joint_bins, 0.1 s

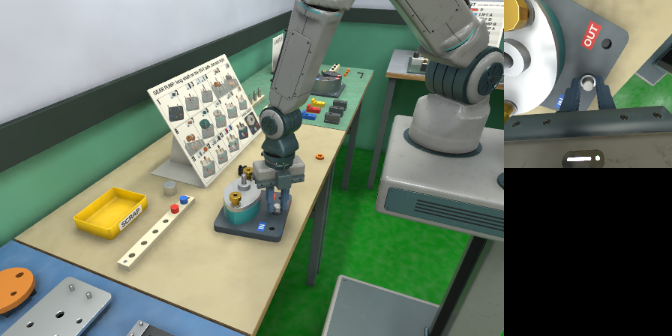R joints -50 45 -21 127 55 17 33, 388 205 40, 0 0 -100, -78 -63 0, 23. Torso joints 616. Base. Camera 177 831 550, 34 -78 -52, -92 -40 0

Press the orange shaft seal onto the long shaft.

124 125 123 129 125 131 131 69 128 128 128 128
